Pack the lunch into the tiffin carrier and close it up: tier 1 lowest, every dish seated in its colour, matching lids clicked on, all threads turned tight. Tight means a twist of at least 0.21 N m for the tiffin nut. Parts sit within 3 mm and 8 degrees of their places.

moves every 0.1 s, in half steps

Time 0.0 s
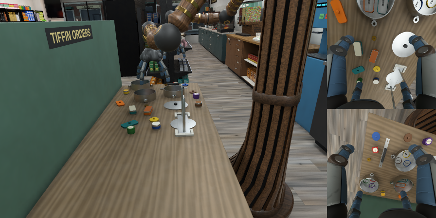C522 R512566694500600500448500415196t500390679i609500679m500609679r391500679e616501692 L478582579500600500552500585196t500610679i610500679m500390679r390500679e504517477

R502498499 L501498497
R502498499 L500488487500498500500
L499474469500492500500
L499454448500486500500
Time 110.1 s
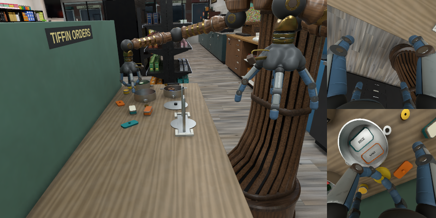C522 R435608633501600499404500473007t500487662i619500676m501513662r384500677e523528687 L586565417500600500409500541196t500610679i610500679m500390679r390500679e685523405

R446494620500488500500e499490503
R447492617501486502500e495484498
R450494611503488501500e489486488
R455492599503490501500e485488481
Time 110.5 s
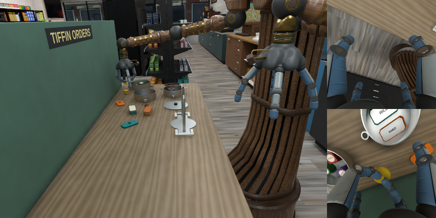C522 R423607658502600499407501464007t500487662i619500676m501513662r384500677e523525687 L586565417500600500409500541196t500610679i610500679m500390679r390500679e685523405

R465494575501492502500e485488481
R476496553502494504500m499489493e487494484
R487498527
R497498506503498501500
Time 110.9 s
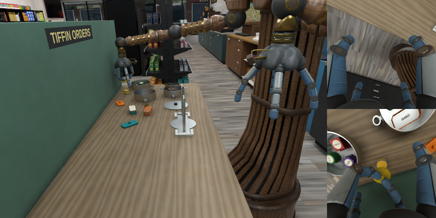C522 R418607668501600499408500460007t500487662i619500676m500513663r384500677e521524685 L586565417500600500409500541196t500610679i610500679m500390679r390500679e685523405

R502498499
hold
hold
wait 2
R502498499
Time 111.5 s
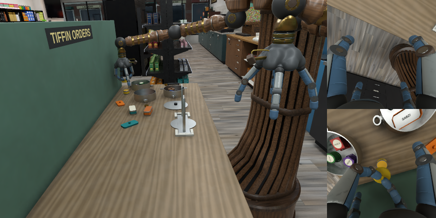C522 R418607668501600500408501460007t500487662i619500676m500513663r384500677e520523684 L586565417500600500409500541196t500610679i610500679m500390679r390500679e685523405

hold
hold
hold
R502518499
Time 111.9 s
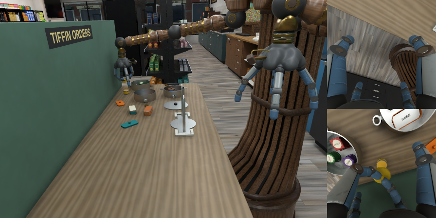C522 R418607668501600500408501460007t500487662i619500676m500513663r384500677e520523684 L586565417500600500409500541196t500610679i610500679m500390679r390500679e685523405

R502538499
R502552499498500501500
R502556499
R502548499
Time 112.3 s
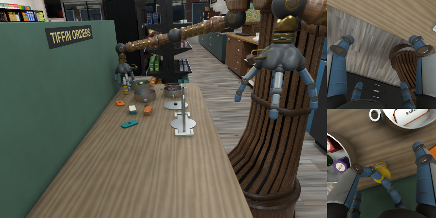C522 R418619667501600499408501460007t500487662i619500676m500513663r384500677e520529681 L585565417500600500409500541196t500610679i610500679m500390679r390500679e685523405

R503534501
R503514501
hold
R503498501
hold
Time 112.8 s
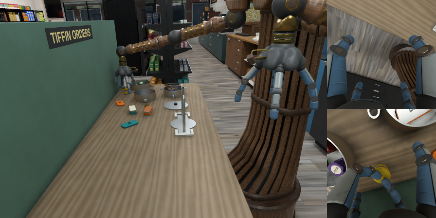C522 R418622668500600500408500460007t500487662i619500676m500513663r384500677e520532680 L586565417500600500409500541196t500610679i610500679m500390679r390500679e685523405

hold
R503506501
R503514501
R503516501
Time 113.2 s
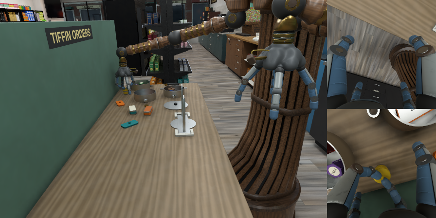C522 R418624667501600500408500460007t500487662i619500676m500513663r384500677e520533679 L586565417500600500409500541196t500610679i610500679m500390679r390500679e685523405

R501514502e490502485
R500514500
R502518499
R503528501
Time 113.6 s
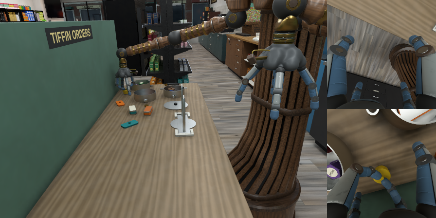C522 R418626668500600500408500460007t500486661i619500676m500513662r384500677e519533678 L586565417500600500409500541196t500610679i610500679m500390679r390500679e685523405

R503534501
R503534501
R503532501
R503524501
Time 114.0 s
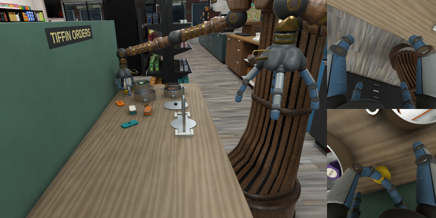C522 R418626668500600500408500460007t500486660i619500676m500513660r384500677e519534677 L586565417500600500409500541196t500610679i610500679m500390679r390500679e685523405

R503514501
R503504501
R503494501
R503486501m500489493
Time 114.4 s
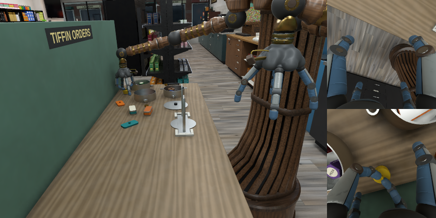C522 R418626668500600500408500460007t500486662i619500676m500513662r384500677e519534678 L585565417500600500409500541196t500610679i610500679m500390679r390500679e685523405

R504480500
R504470500
R503466501
R503464501e495476503
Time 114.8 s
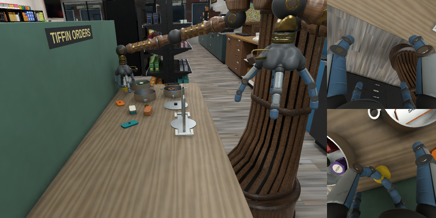C522 R418620668500600500408500460007t500486662i619500676m500513663r384500677e520531681 L586565417500600500409500541196t500610679i610500679m500390679r390500679e685523405

R502464499
R501468502
R503476501
R503486501
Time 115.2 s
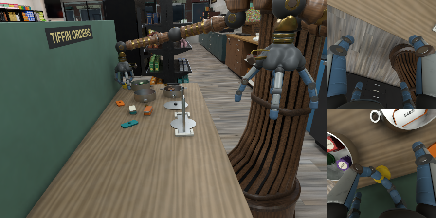C522 R418614667500600500408500460007t500486662i619500676m500513663r384500677e520527683 L585565417500600500409500541196t500610679i610500679m500390679r390500679e685523405

hold
R503498501
hold
Ri503500498m499488491r497500498
hold
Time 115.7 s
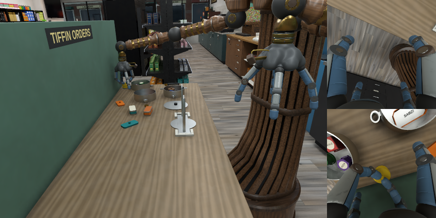C522 R418614667500600500408500460007t500486662i620500676m500513663r383500676e520527683 L585565417500600500409500541196t500610679i610500679m500390679r390500679e685523405

Rr497500498
Ri503500498m500488491r495500497
Ri503500498r495500497
Rr495500497
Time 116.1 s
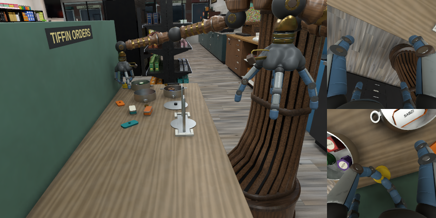C522 R418614668500600500408500460007t500486662i623500673m500513663r378500673e520527683 L586565417500600500409500541196t500610679i610500679m500390679r390500679e685523405

Ri503500498r495500497
Ri503500498r495500497
hold
hold
Ri503500498r496500497
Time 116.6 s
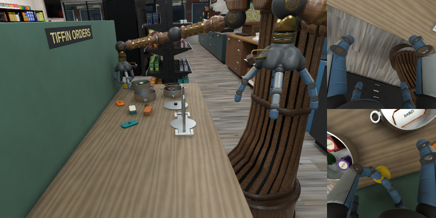C522 R418614668500600500408500460007t500486662i627500671m500513663r373500670e520527683 L586565417500600500409500541196t500610679i610500679m500390679r390500679e685523405

Rr495500497
Ri503500498r495500497
Ri503500498r495500497
Ri503500498r497500497
Ri503500498
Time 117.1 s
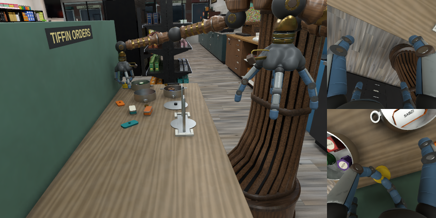C522 R418614668500600500408500460007t500486662i631500668m500513663r366500666e520527683 L585565417500600500409500541196t500610679i610500679m500390679r390500679e685523405

Ri502500498r497500497
hold
hold
R528492497500494500500
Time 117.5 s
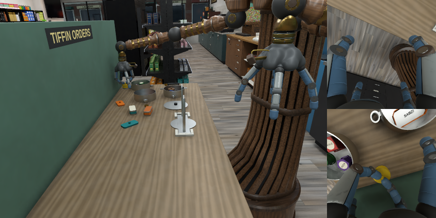C522 R419614667500600500409500459007t500486662i632500667m500513663r364500663e520527683 L585565417500600500409500541196t500610679i610500679m500390679r390500679e685523405

R554486491500486500500
R577482488500478500500
R595478483500472500500e557496572
R610476482499466498500e567492575
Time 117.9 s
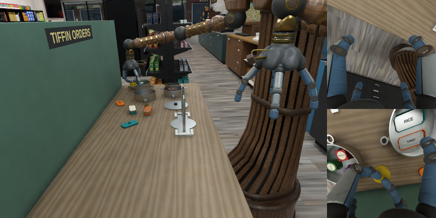C522 R436610664500600501417500444007t500486662i632500667m500513662r364500663e532527698 L586565417500600500409500541196t500610679i610500679m500390679r390500679e685523405

R621474480499464498500e573494572
R622480478498464496500e576498566
R620488479498464496500e568498554
R624494477498462496500e570498551
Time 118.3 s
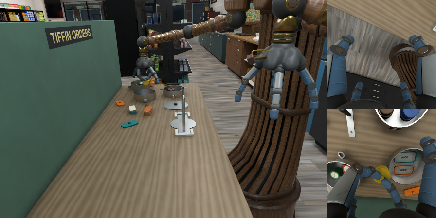C522 R462606659499600501436500423007t500486662i632500667m500513662r364500663e549526713 L586565417500600500409500541196t500610679i610500679m500390679r390500679e685523405

R628498477498462496500e573500547
R633500476498462496500e573500543
R633500476498460496500e570498537
R631498477499460498500e571496535
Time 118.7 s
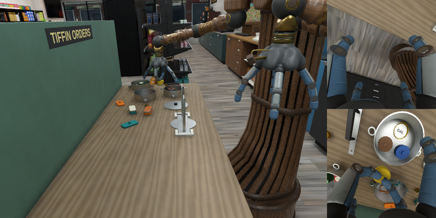C522 R491606654499600501461500408007t500486662i632500667m500513662r364500663e565525723 L586565417500600500409500541196t500610679i610500679m500390679r390500679e685523405

R631500477499462498500e568494529
R625500476500464496500
R616500479500466496500
R592500485499472498500
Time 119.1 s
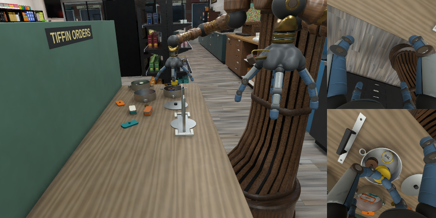C522 R516607650499600501486501401007t500486662i632500667m500513662r364500663e580524729 L586565417500600500409500541196t500610679i610500679m500390679r390500679e685523405

R569500488499480498500
R539500493499488498500
R514500497
hold
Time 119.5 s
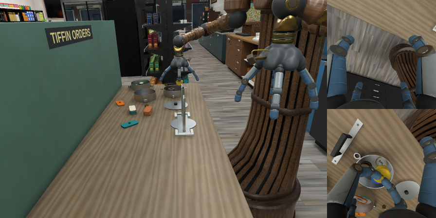C522 R523607648500600501493501400007t500486662i632500667m500513662r364500663e585524731 L586565417500600500409500541196t500610679i610500679m500390679r390500679e685523405

R500498500499500498500
hold
hold
Ri503500497r497500498
Ri505500496r496500497
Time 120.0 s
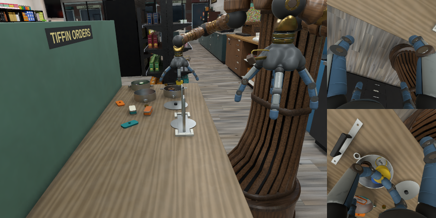C522 R523607648500600500493500400007t500486662i633500666m500513662r363500663e585524731 L586565417500600500409500541196t500610679i610500679m500390679r390500679e685523405

hold
Ri506500496
hold
hold
hold
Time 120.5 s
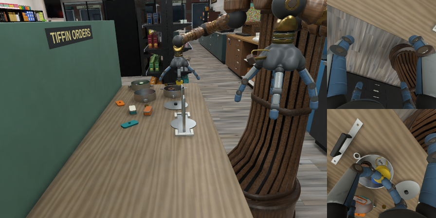C522 R523607648500600500493500400007t500486662i640500661m500513662r360500660e585524730 L586565417500600500409500541196t500610679i610500679m500390679r390500679e685523405

hold
hold
R501518502
R502540504
R502554504
